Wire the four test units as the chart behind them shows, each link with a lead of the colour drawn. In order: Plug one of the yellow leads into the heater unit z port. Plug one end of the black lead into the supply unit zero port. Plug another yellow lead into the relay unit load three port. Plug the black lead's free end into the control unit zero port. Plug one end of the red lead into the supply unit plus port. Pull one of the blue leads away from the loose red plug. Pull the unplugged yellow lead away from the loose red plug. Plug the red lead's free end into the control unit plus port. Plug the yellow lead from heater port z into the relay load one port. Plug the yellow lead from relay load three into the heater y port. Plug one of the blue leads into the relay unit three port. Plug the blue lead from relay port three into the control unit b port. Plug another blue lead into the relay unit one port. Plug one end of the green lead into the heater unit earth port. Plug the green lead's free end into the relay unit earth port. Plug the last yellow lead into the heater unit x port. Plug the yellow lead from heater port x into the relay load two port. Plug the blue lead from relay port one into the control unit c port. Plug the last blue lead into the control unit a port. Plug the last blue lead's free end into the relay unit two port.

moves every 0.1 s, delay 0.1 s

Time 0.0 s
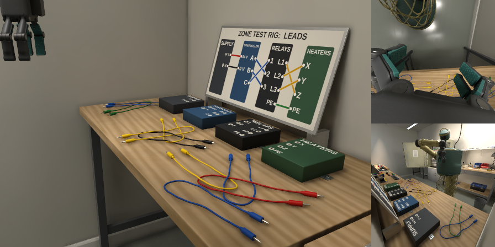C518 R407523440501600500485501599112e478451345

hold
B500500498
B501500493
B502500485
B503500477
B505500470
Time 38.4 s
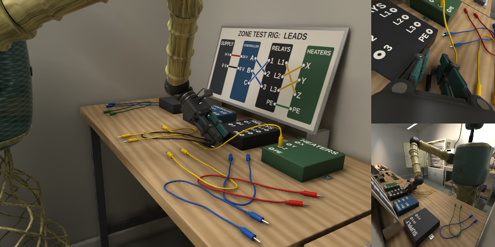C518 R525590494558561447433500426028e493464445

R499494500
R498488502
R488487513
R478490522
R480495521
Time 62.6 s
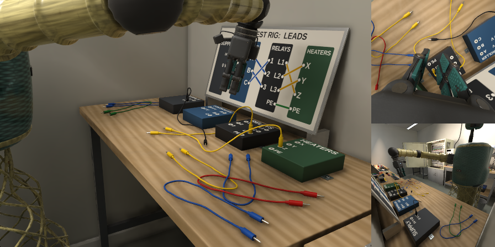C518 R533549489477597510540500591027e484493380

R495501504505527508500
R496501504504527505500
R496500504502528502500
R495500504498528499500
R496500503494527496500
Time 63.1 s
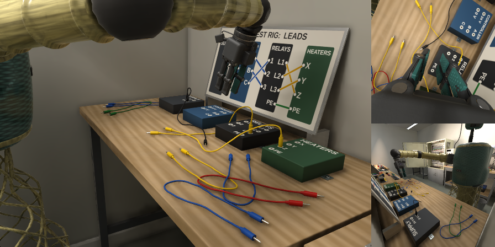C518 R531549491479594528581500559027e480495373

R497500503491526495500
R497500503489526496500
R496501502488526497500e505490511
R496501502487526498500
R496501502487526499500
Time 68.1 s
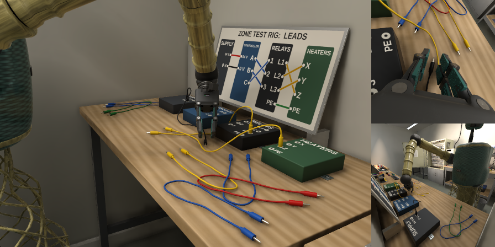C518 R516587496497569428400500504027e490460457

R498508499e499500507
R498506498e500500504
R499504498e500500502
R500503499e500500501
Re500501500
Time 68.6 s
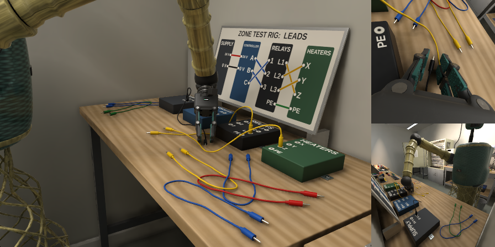C518 R515590496497569428400500505027e490460462

R500503499500500500492
hold
hold
hold
R500503499500500500490
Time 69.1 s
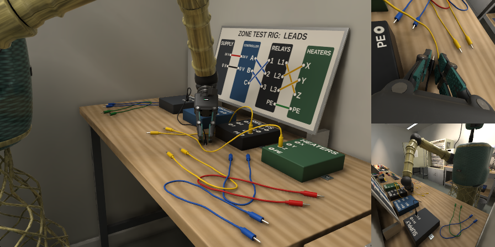C518 R515590496496569428400500505019e490460462

R500503499500500500490
R500503499500500500489
hold
hold
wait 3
R500490499
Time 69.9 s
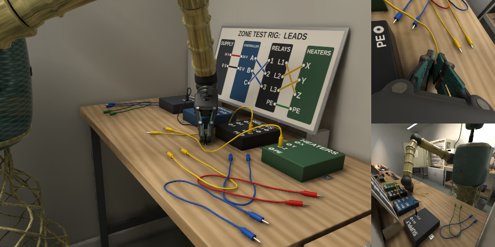C518 R515590496496569428400500505010e490460462

R500476499501499500500
R499457499503499500500
R498444500504499500500
R496438503506498500500
R491440509508497500500e480463468
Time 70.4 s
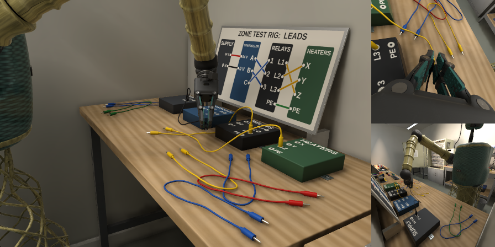C518 R515574496498572431400500503010e485448454

R482447522513495500500e482469468
R474457534517494501500
R467469543520493501500
R463479549522493502500
R461484551522493503500e497498482
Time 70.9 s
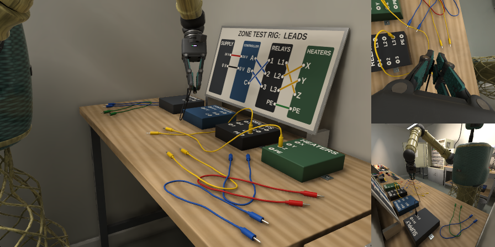C518 R505549509504588452400500493010e475432439

R462486552523492504500e501504483
R464488553524492505500e505508485
R469490556525492505500e509513489
R485498560525491506500
R502507563525491507500
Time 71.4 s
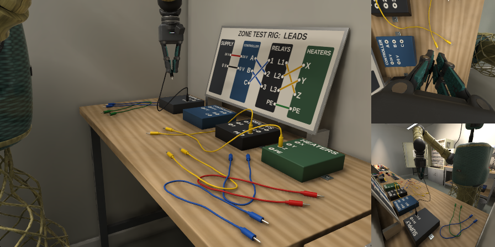C518 R486541537502600493402500479010e475433432

R515514563525492508500
R524517558525492508500
R537517540524492508500
R550517520523492508500
R559520503521493508500
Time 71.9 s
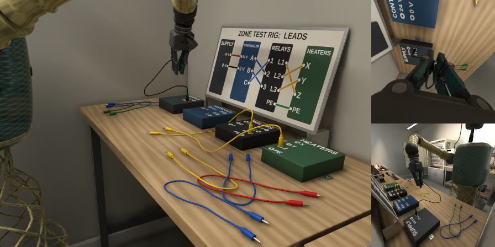C518 R494547567486593533407499463010e489457433

R559525494519494508500
R544531491515496507500
R526535491510497505500
R512530493506498502500
R505522495503499501500
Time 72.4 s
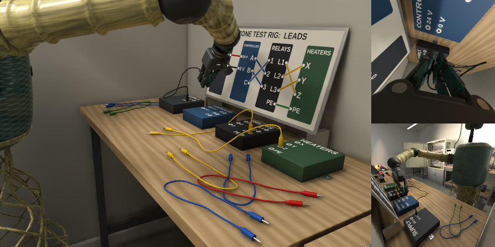C518 R518560565469576557412499453010e498490421

R501518498
R500517500
R500514501
R499511500
R499507500
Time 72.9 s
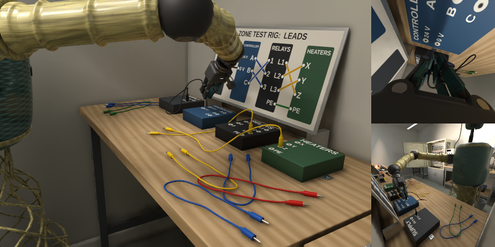C518 R520570564468575558412500452010e499497420

hold
R500501500
hold
hold
hold
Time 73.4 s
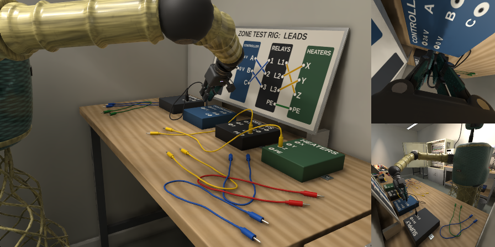C518 R520572564468575558412500452010e499498420

R499504499
R498509499
R498510499501501500500
R499508500
R499508500500500500500
R499508500
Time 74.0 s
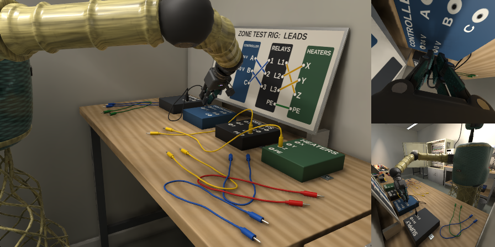C518 R519576563468574559412500453010e499500420

R500507500
R500505500
R500504500
R499503501e500505499
hold
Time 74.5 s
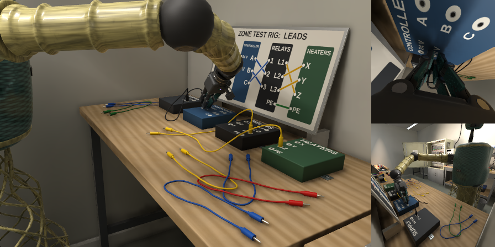C518 R519579563468574559412500452010e499502420

R500501500
hold
hold
R499501500494500497500
R499501500488500493500
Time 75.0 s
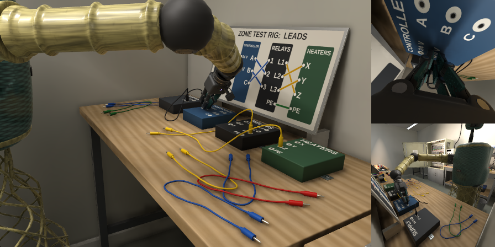C518 R519580563468575558412500452010e499503420

R499501500483500491500
R500501500481500490500
R500500500479500489500
R499500500479500489500
R499500501481500490500
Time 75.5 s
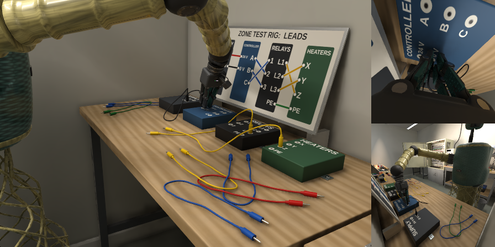C518 R519579563483593532412500453011e498484434

R499502501484500492500
R499506500490500495500
R499511500
R500514500
R500515500
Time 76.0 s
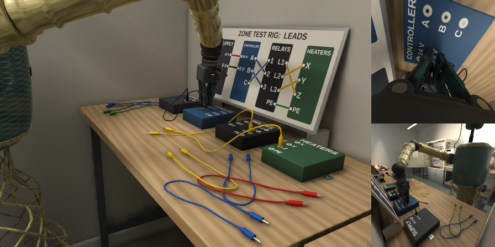C518 R519579564493599516412501453010e495472448

R499515500
hold
R499507500
R499503500
R499502501498499500500
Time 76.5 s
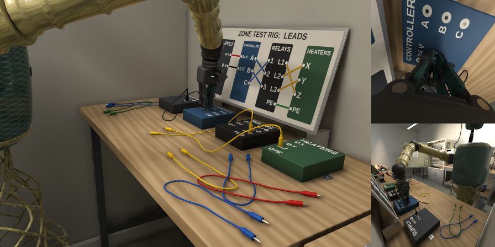C518 R519580563493599515412501453010e495473448

hold
hold
R498502501500500500510
R499501500500500500508
R499499501
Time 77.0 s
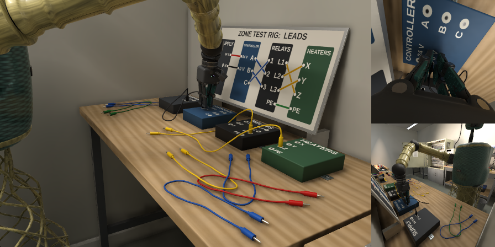C518 R519580563493599514412500453018e495472449

R500495500500500500507
R502487496
R505478489
R507465480
R508456472e494482467
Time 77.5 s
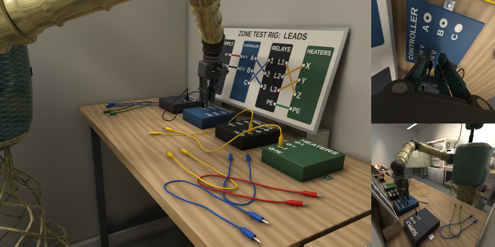C518 R521573560493599514412500453019e495470446

R509451466499499500500e492481463
R509454461497499499500e490479464
R510464454492498496500e488478468
R511474446488497493500e486475474
R511487440483497491500e485474480
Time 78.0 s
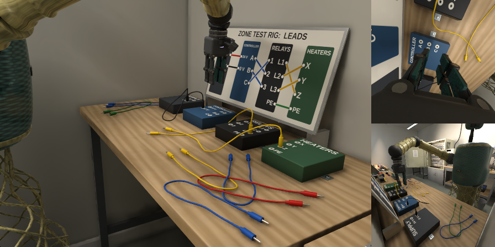C518 R526551539497600507413501451028e490459428

R512495438480496489500e486475487
R513500437479495488500e487479489
R514502437480493488500
R513503437483490489500
R513502437488486491500
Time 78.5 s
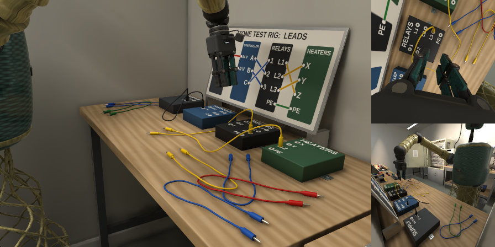C518 R533549505518595475419500442028e482447417

R513502438493480494500
R512502440497476497500
R512502443500474501500
R511502446502473503500
R511502446501473503500
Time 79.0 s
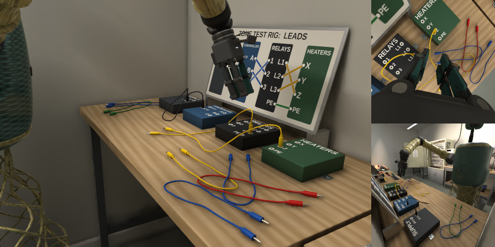C518 R540550473533592480449500414028e472450388

R511502444500474501500
R512502442499479497500e468543436
R512502440499486494500
R512502442498492490500
R512501446497497487500
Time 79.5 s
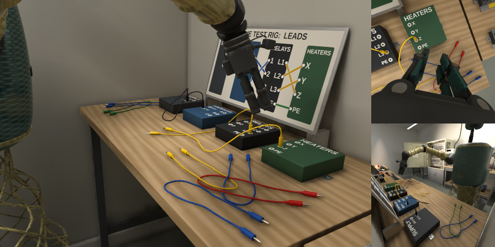C518 R546551442541591494484501401028e455471352

R510502452497500486500
R509503456497502487500
R509504458497503487516
R510511460497503487500
R510522461498502488500e473565485
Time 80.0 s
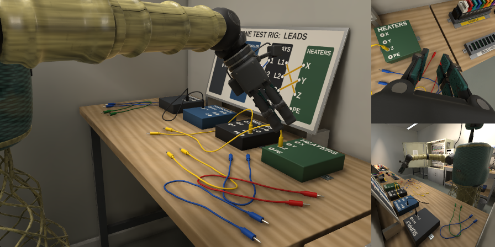C518 R551553416562578491484501401040e439503332

R509533466498502490500e475550489
R507546477498502493500e484528494
R505552490e494511498
R503547497499501498500e502497501
R501538500e506490502
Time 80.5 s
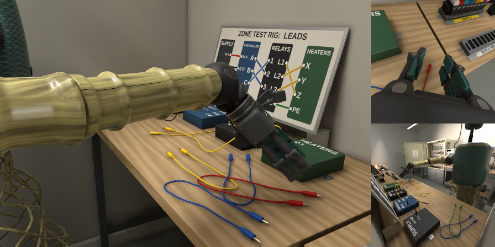C518 R555575403570570488483500402044e429525327

R499525501e507490503
R499514502
R499506502
hold
hold
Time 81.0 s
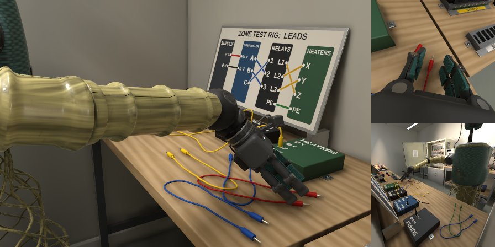C518 R555586403571569487482500402044e431520328

hold
R503505501500503500484
R506511501500505500500
R506510500
R503509499
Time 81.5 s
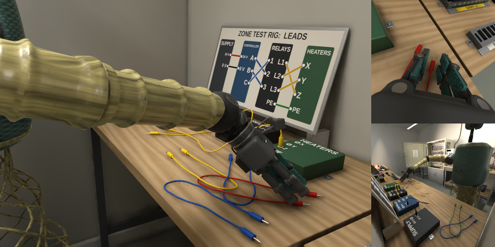C518 R557588404571569484478500402028e436512330

R501507497
R501504498
R501502501
R501502501500500500491
hold
